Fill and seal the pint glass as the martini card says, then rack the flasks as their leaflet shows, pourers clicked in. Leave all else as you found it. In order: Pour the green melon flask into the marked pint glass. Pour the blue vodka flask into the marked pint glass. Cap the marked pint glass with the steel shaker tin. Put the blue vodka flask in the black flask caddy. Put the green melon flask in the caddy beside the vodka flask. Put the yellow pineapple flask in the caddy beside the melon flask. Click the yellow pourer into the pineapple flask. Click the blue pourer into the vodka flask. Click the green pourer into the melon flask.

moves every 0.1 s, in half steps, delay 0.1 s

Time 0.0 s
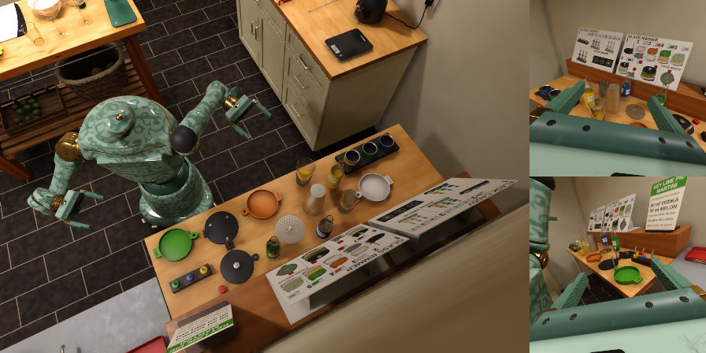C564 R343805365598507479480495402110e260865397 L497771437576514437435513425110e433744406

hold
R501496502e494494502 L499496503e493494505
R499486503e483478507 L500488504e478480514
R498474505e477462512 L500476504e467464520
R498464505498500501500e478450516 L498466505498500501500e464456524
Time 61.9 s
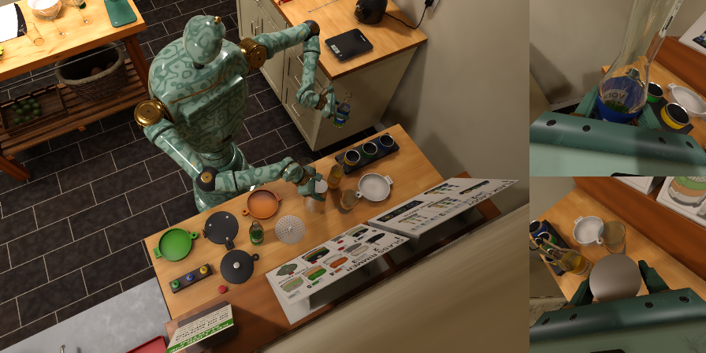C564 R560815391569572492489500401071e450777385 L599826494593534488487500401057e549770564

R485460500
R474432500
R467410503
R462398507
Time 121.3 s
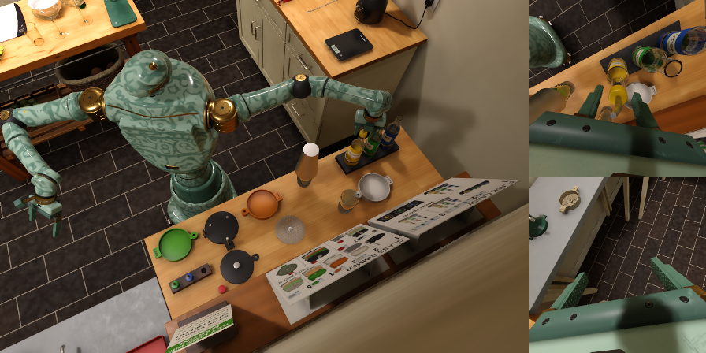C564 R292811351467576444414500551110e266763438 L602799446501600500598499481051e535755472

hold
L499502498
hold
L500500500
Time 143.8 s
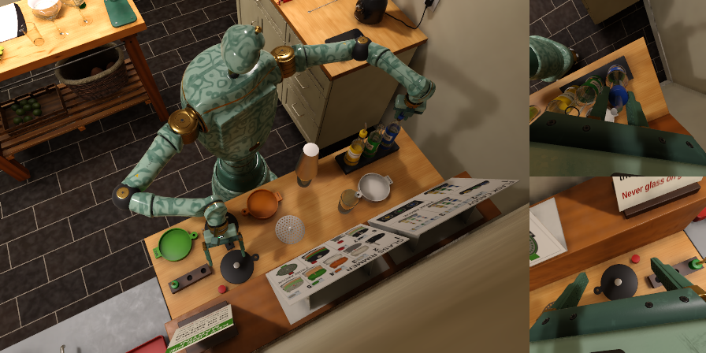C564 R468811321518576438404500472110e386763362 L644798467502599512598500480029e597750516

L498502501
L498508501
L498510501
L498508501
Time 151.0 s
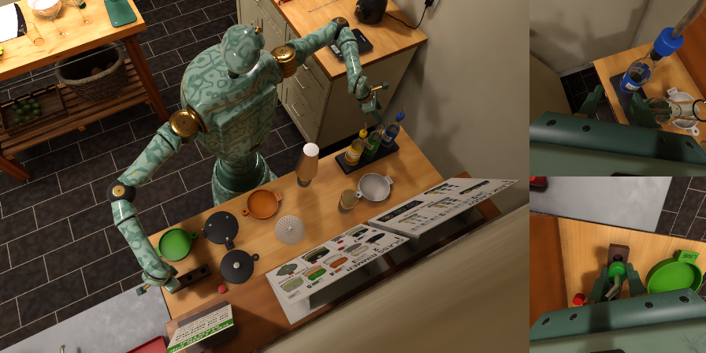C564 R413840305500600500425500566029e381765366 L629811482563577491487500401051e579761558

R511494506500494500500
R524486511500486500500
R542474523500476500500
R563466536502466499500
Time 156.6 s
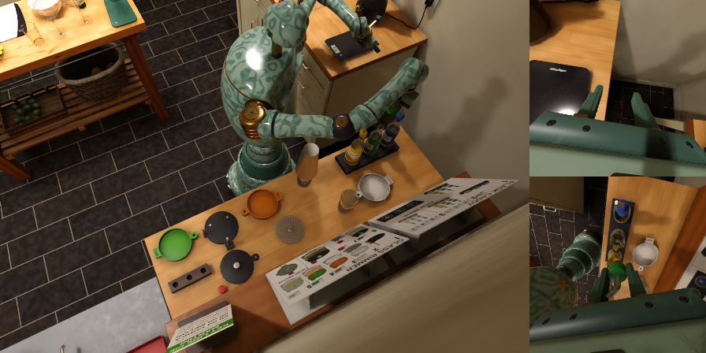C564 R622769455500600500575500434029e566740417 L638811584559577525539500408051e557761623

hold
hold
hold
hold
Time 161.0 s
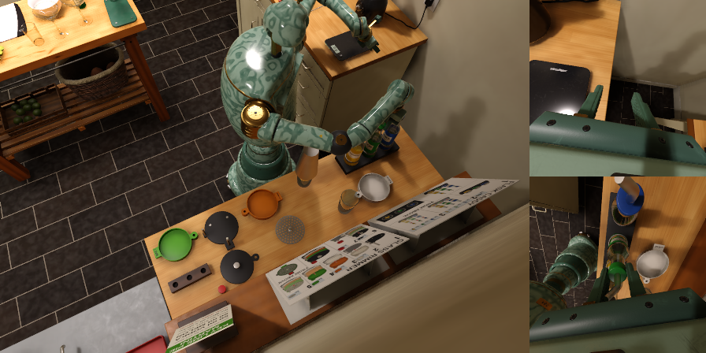C564 R623798457501600499575499434029e568762414 L638812584559577525539500408051e557761623

R499488498
R497480499
R496482500
hold
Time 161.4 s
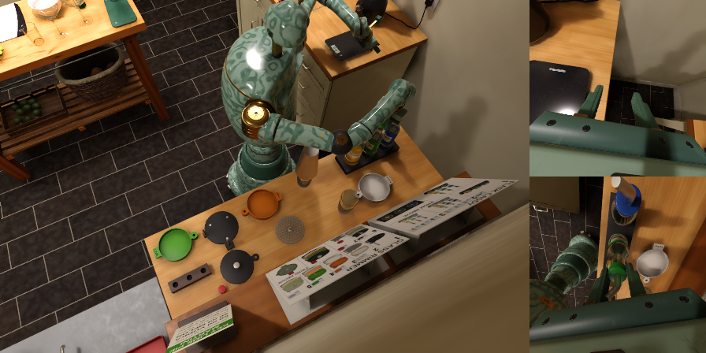C564 R623796457500600500575500434029e568760414 L639812584559577525539500408051e557761623

hold
hold
R498500501
R498506501
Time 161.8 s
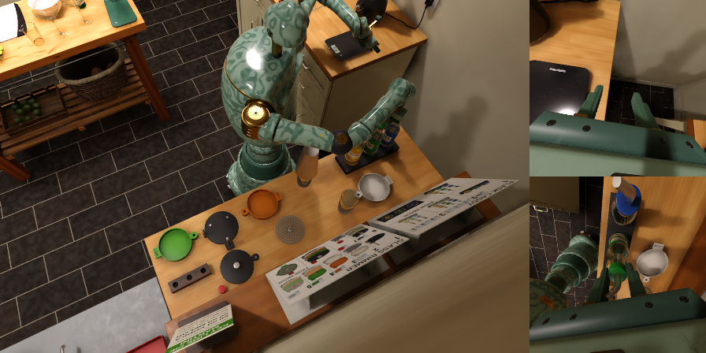C564 R623796457500600500575500434029e568760414 L638812584559577525539500408051e557761623

R498510501
R497508499
R497504499
R497500499500500500522
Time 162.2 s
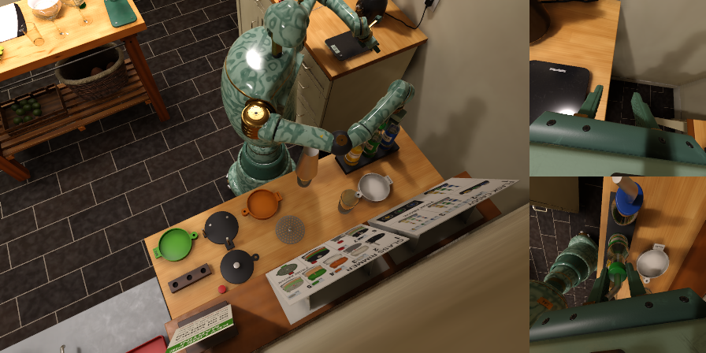C564 R623798457500600500575500434029e567761414 L638812584559577525539500408051e557761623

hold
hold
hold
hold
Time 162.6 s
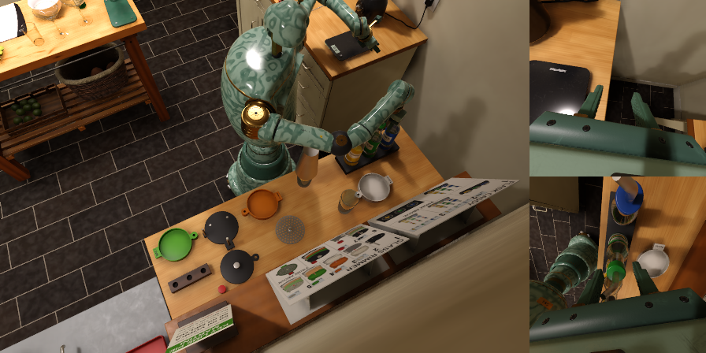C564 R623798457500600500575500434051e567762413 L638812584559577525539500408051e557761623

hold
R500482500
R500462500
R501432502
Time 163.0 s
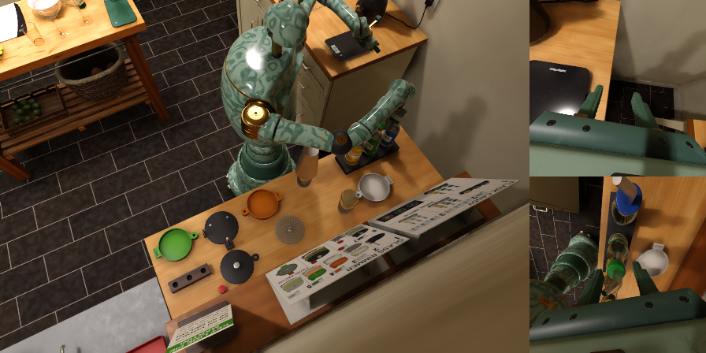C564 R623796457500600500575500434051e568761414 L638812584559577525539500408051e557761623

R498410505500500500513
R480412526
R460434549500500500526
R444462569
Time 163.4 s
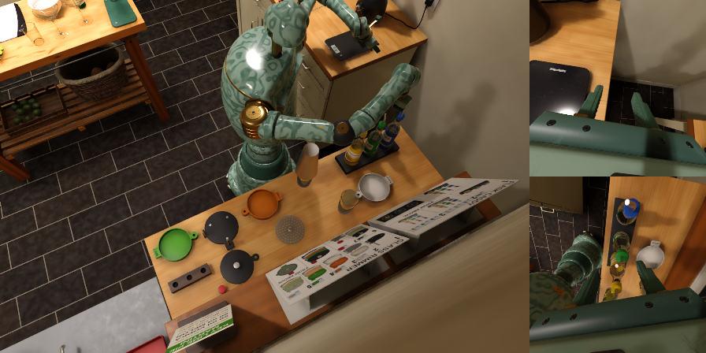C564 R620779461500600500575500433078e567748416 L638812584559577525539500408051e557761623

R434486582500500500518
R432498585
R436498579501500502507
R449498560
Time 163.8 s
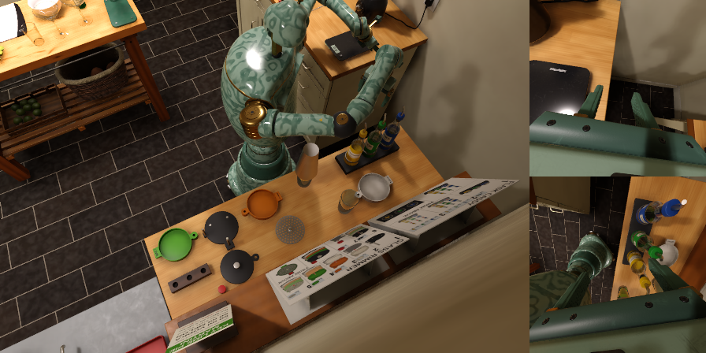C564 R606776478501600499575499433110e567742420 L638812584559577525539500408051e557761623

R468498537
R484500518
R493500505
R498500501
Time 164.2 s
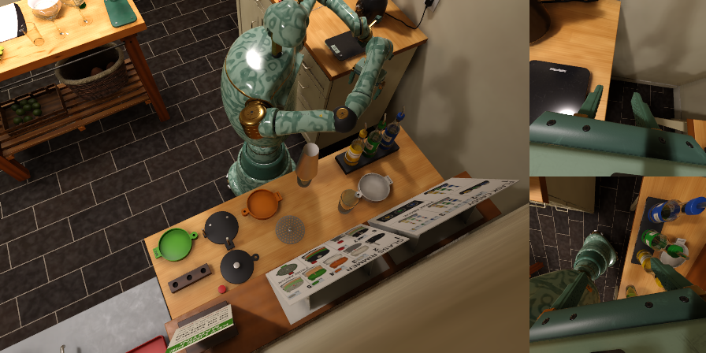C564 R600776485500600500575500433110e567740424 L638812584559577525539500408051e557761623

hold
hold
hold
hold
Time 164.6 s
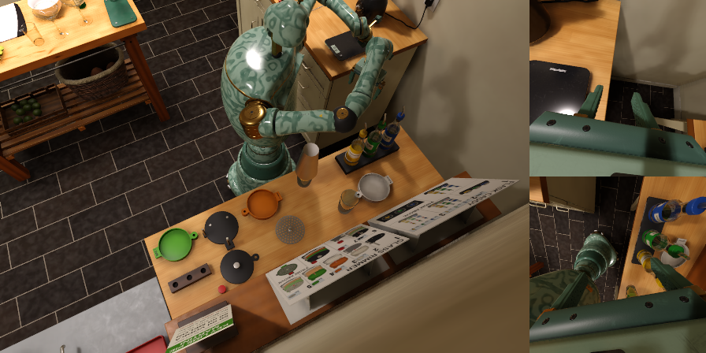C564 R600776485500600500575500434110e567740424 L638812584559577525539500408051e557761623

hold
hold
hold
hold
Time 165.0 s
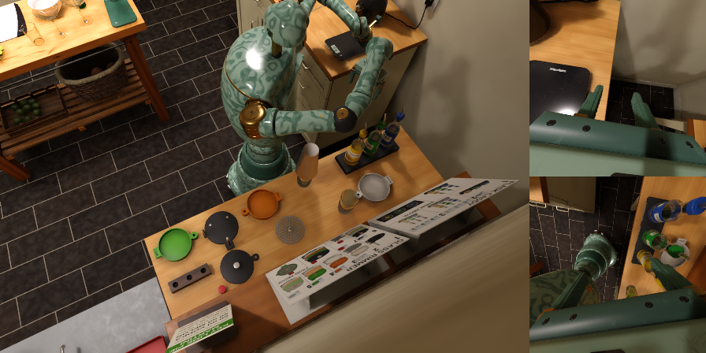C564 R600776485500600500575500434110e567740424 L638812584559577525539500408051e557761623

hold
hold
hold
hold
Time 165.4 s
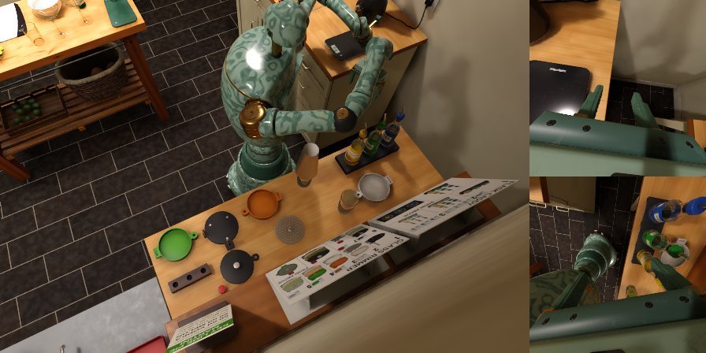C564 R600776485500600500575500434110e567740424 L638812584559577525539500408051e557761623

hold
hold
hold
hold
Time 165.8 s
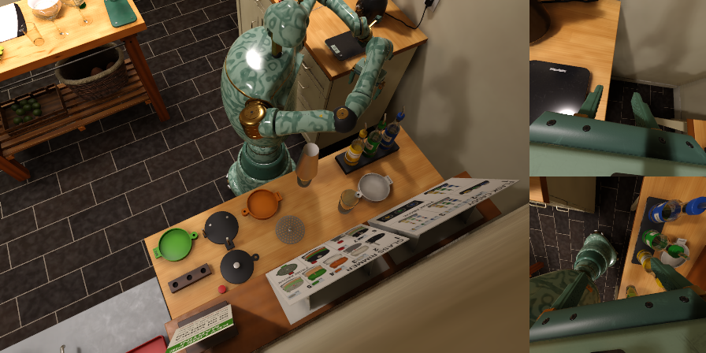C564 R600776485500600500575500434110e567740424 L638812584559577525539500408051e557761623

done
